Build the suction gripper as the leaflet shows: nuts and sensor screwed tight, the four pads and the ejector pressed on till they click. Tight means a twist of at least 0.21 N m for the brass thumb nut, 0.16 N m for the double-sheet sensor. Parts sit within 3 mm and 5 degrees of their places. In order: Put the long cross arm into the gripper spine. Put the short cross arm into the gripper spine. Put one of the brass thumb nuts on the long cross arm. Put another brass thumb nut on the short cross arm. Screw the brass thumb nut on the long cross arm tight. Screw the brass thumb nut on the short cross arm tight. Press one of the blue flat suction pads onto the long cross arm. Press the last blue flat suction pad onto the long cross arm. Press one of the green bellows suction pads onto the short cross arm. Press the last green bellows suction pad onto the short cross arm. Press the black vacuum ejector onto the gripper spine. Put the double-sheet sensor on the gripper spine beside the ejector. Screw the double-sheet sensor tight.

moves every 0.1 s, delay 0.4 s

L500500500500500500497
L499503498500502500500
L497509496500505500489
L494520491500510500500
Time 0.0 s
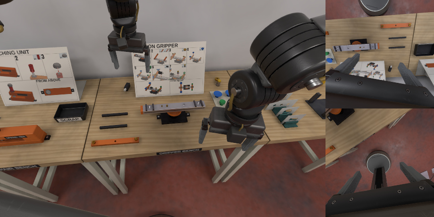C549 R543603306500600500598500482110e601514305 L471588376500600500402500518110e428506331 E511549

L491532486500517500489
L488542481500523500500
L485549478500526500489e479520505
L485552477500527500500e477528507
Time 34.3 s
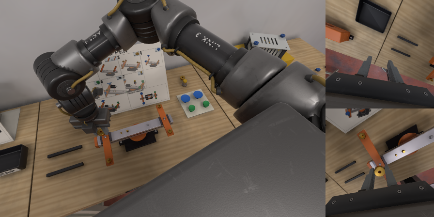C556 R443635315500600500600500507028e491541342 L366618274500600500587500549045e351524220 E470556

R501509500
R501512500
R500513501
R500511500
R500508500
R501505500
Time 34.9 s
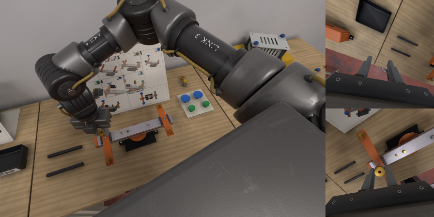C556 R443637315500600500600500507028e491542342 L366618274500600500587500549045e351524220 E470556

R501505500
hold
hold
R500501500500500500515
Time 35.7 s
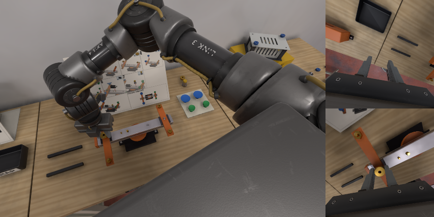C556 R443643315500600500600500507028e491546342 L366618274500600500587500549045e351524220 E470556

R500492500
R501485500
R505481505500504500500
R510481512500511500500
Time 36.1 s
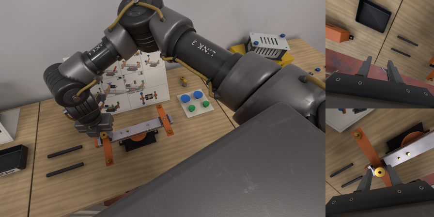C556 R443643315500600500600500507043e491546341 L366618274500600500587500549045e351524220 E470556

R520486524500523500500
R529491535500533500500
R536493544500541500500e542488526
R540493548499545500500e546485524
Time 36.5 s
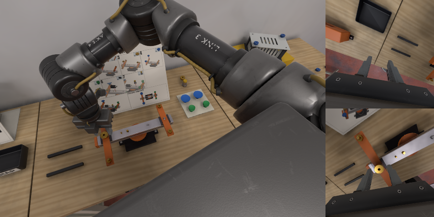C556 R444637316500600500600500502043e492543343 L366618274500600500587500549045e352524220 E470556

R541492549499547500500
R540493548500547500500
R540493549500547499500e547498516
R541493549500547499500e544490511
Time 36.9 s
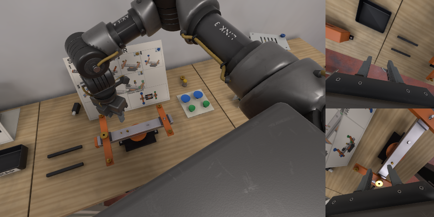C556 R457632332500600500588500452043e506539352 L366618274500600500587500549045e351524220 E470556

R541493549500546500500e543490508
R540492549500546500500
R540492549500547500500
R541493549500547500500e534496502
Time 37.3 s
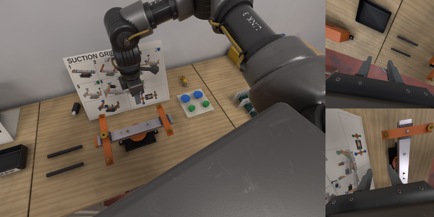C556 R475629354500600500534500406043e527537361 L366618274500600500587500549045e351524220 E470556

R541493549501547499500e528493500
R540492549501547499500e523498500
R537496546500544500500e520503500
R536502544500541500500e513509501
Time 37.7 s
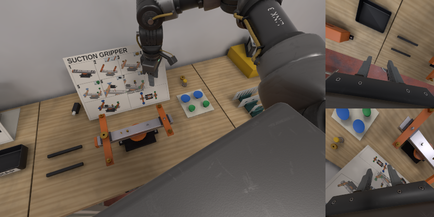C556 R490626373500600499473499404043e546535364 L366618274500600500587500549045e351524220 E470556

R533516540501538499500
R530532537501535499500
R526545533501531500500
R523551530501527500500
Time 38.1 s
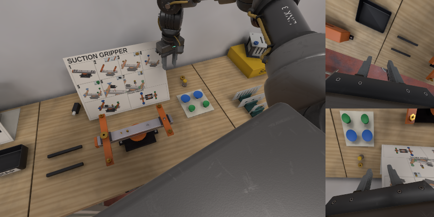C556 R509624396499600499413499450043e557534365 L366618274500600500587500549045e351524220 E470556

R520550525501524500500
R517544521501521500500
R512531515501514500500
R506518508501507499500
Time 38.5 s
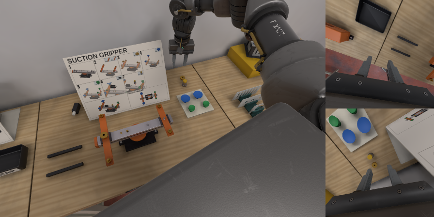C556 R521636410500600499400500494043e557545366 L366618274500600500587500549045e351524220 E470556

R502509504501503499500
R500505502500501500500
R500502501
R500501500500500500500
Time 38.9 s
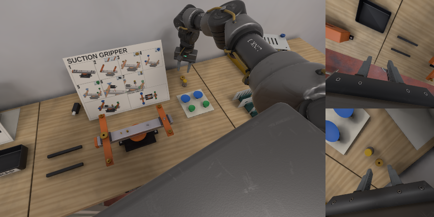C556 R529655420500600500404500527043e548561365 L366618274500600500587500549045e351524220 E470556

hold
hold
R500500500
hold
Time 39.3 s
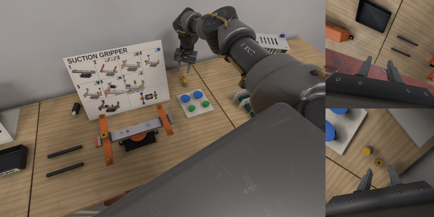C556 R529656421500600500404500528043e544564364 L366618274500600500587500549045e351524220 E470556

hold
hold
R500506498
R499513496
R499520496
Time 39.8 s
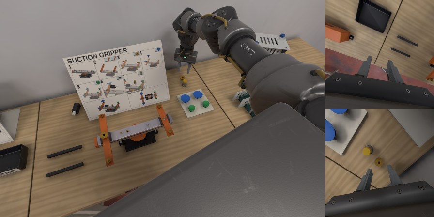C556 R529657421500600500404500529043e544564364 L366618274500600500587500549045e351524220 E470556

R499523497
R500522498
R499516500
R500508500
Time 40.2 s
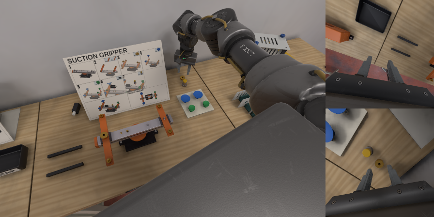C556 R529659420500600500404500529043e544566364 L366618274500600500587500549045e351524220 E470556

hold
hold
R500500500501500500460
R500500500501500500460
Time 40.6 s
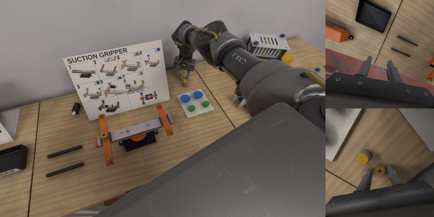C556 R529668419500600499404500529043e539574361 L366618274500600500587500549045e351524220 E470556

R500499500500500500460
R499499500500500500469
hold
R500500500
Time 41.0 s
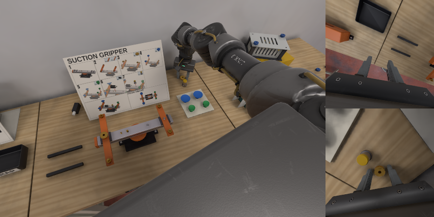C556 R529669419500600500404500529043e540574362 L366618274500600500587500549045e351524220 E470556

hold
hold
hold
hold
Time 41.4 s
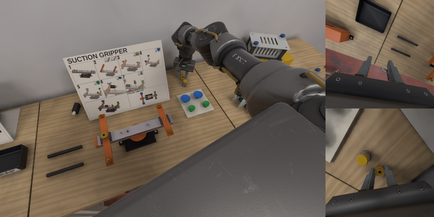C556 R529669419500600500404500529028e540574362 L366618274500600500587500549045e351524220 E470556

hold
R500492500 L505501502500495500500
R500483499499499500500 L513502506500489500500
R499470494499493500500 L524504513500479500500
R497459486500485500500 L535506519500470500500
R493452476500472500500 L543508522500463500500
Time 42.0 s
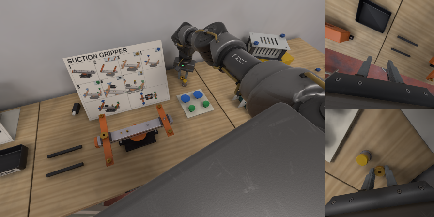C556 R529669419500600500404500529028e540574362 L366618274500600500587500549045e351524220 E470556

R490453466499461500500 L547508524500459500500
R487453460499455500500 L548509525500457500500e519503548
R486455458499453500500 L548509525500456500500e523503549
R487464458499453500500 L549509526500455500500e526507549
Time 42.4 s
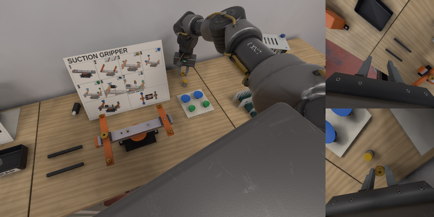C556 R528657416500600501402500518028e552562365 L376620279500600500569500573045e353525229 E470556

R487474458498452499500 L551509527500454500500e528511548
R487487459498452499500 L551510527500455499500e531511545
R487497459499452500500e502496499 L550510526500455499500
R487503458499452500500e499500500 L549510526500455500500
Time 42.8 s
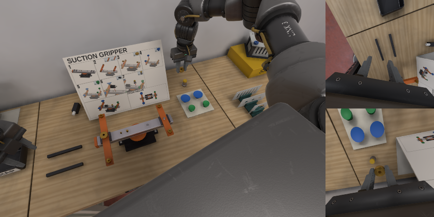C556 R522636401500600501410500456028e567544365 L397623290500600500513500599045e361527249 E470556

R487505458499453500500e495499501 L549509526500456500500
R486505459499453500500e489496501 L546508523501459500500
R486505458499452500500e485498501 L540507520501464500500
R487504458499452500500 L527505514500475500500
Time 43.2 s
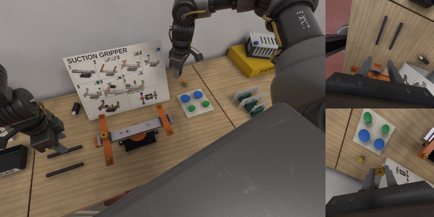C556 R517629383500600501462501408028e570537364 L419628302500600499447501585045e375532270 E470556

R486503459500453500500 L515503508500486500500
R485504459500453500500 L507501504501493499500
R486505459499453500500 L503500502501496499500
R487504462499457500500e473499501 L501500500500498500500
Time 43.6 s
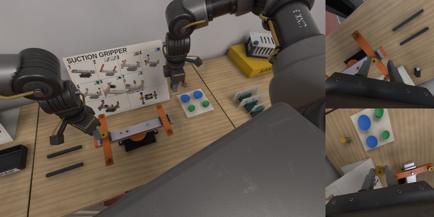C556 R511631365500600500532500405028e565536364 L438631312500600500408500539045e390537284 E470556

R489503466500461500500
R493502476500472500500
R496502486499485500500
R498501494499493500500
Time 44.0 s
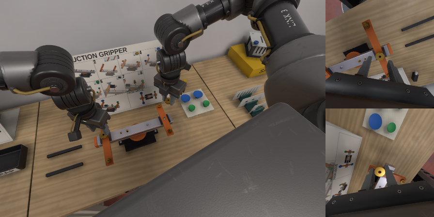C556 R505633348500600500586500450028e557537365 L443632315500600500403500525045e394539287 E470556

R499500497500496500500
R500500498500498500500
L500500500
hold
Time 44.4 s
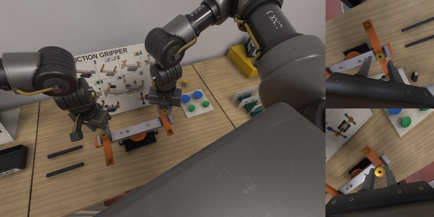C556 R502635337500600500599500489028e548537365 L443633315500600500403500525045e395539287 E470556

hold
hold
hold
hold
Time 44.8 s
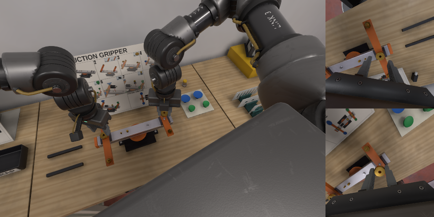C556 R502635336500600499600500495028e547538365 L443633315500600500403500525045e395539287 E470556

R500503500 L500505499
R500508500 L499510499
R500512500 L499517500
R500513501 L499520500
R500511501 L500518500
R500508500 L500513500
